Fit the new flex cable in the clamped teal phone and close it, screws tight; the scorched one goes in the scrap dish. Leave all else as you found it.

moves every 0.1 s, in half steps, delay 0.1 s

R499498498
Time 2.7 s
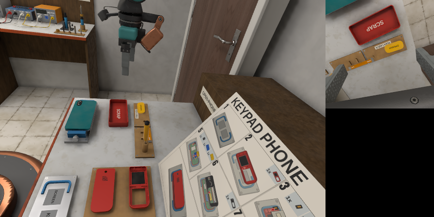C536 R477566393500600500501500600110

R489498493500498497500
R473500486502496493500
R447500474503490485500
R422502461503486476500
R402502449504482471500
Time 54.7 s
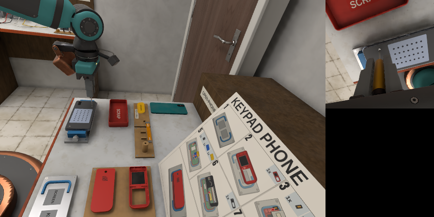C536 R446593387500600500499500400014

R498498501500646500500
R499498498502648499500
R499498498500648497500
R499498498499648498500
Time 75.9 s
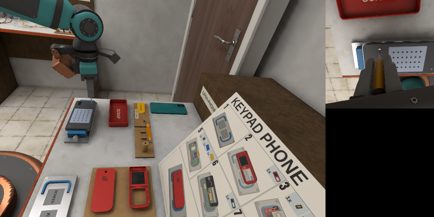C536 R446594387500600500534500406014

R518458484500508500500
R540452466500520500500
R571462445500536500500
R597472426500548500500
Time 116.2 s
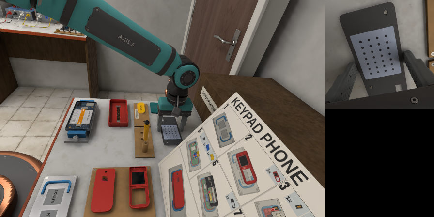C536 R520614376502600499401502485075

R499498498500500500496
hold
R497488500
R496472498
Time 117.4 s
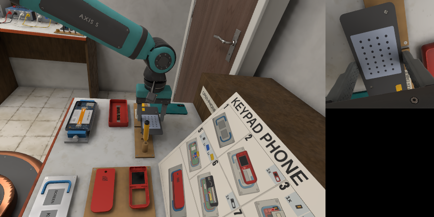C536 R498604375502600499401502485071

R348478498
R348480498
R347478496500500503500
R347480496
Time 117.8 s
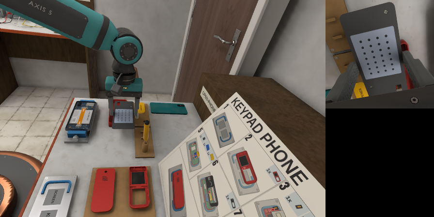C536 R474601375502600499401502485071

R353486497
R360498499
R387514499
R425530498
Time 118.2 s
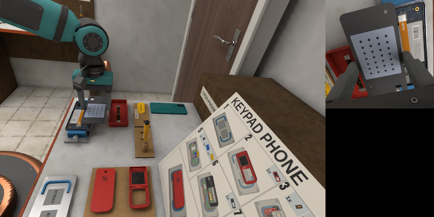C536 R451599375501600499401501485071

R460534500501500502500
hold
hold
hold
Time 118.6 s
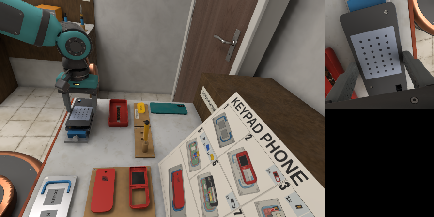C536 R442604375500600499401500485071

hold
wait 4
R500502500
R500506500
hold
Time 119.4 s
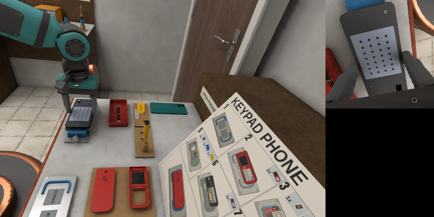C536 R442605375500600500401500485071

hold
hold
R497498500
hold
hold
R497496500
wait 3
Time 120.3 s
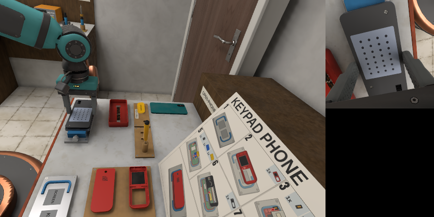C536 R442605375500600500401500485071

R499500498
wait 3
R498496501
R498494501
R498496501
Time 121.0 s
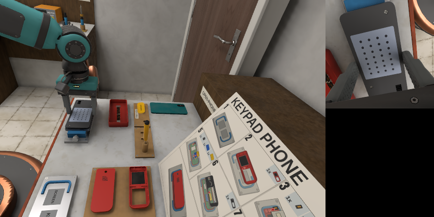C536 R442606375500600500401500485071

hold
R499500498
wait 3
R497504500
R497508500
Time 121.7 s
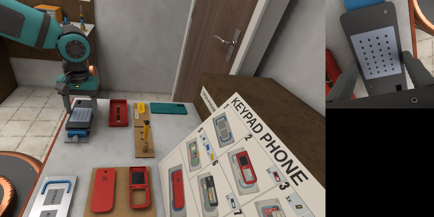C536 R442605375500600500401500485071

hold
R500502500
hold
hold
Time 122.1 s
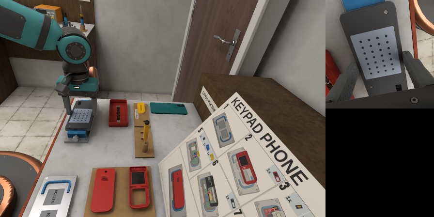C536 R442607375500600500401500485071

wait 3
R497498500500500500510
R497498500500500500508
hold
hold
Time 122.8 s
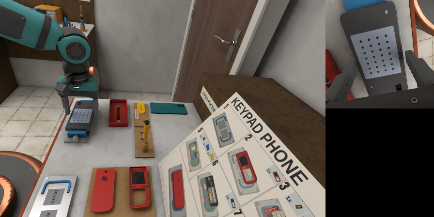C536 R442607375500600500401500485079

R499490498
R499476498
R513458491500494500500
R537444482500484500500
R567440467500472500500
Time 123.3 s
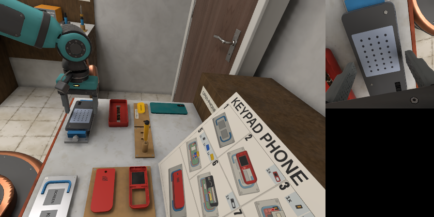C536 R442604375500600500401500485079

R592444454500460500500
R608450445500452500500
R617454440500448500500
R620454437500448500500
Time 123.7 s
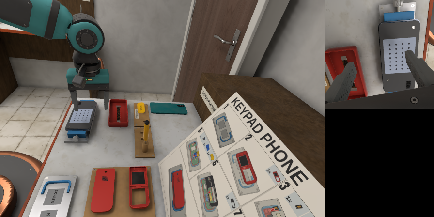C536 R454595369500600500406500467079

R620456437499446498500
R620456437499446498500
R621456439499446498500
R620456440499448498500
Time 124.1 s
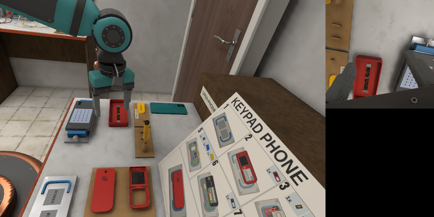C536 R473588359500600500419500441079

R617458440499450498500
R602462447499456498500
R580470458499464498500
R552480472500476500500
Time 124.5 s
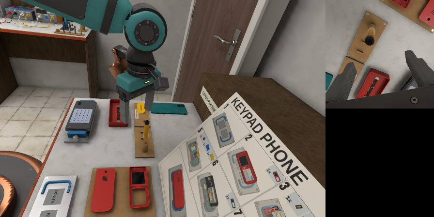C536 R492582350500600500438500421079

R528488484
hold
R502496499499498498500
hold
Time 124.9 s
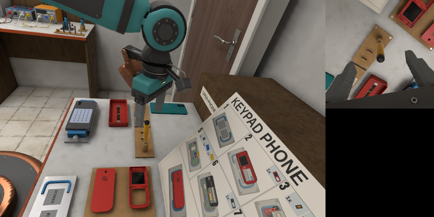C536 R499580347500600500447500415079

hold
hold
hold
hold
R494516500499500496467
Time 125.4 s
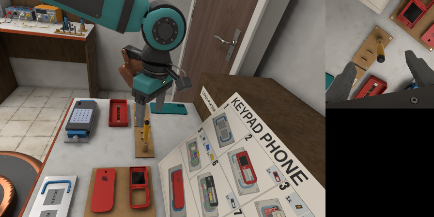C536 R499580347500600500447500415079

R493534501499500493500
R493554501499500493500
R496566501498500494500
R497574500499500496500
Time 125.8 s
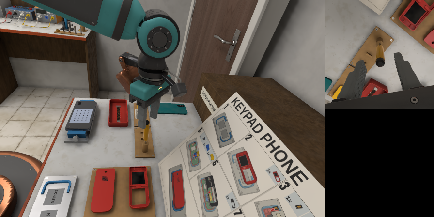C536 R498585347503600499447501415046

R500576500
R500570497
R502558499
R499538498
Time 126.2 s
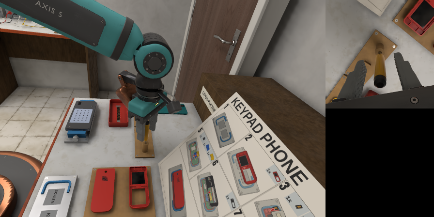C536 R498597347504600499447501415046

hold
hold
hold
hold
R499498498500500500460
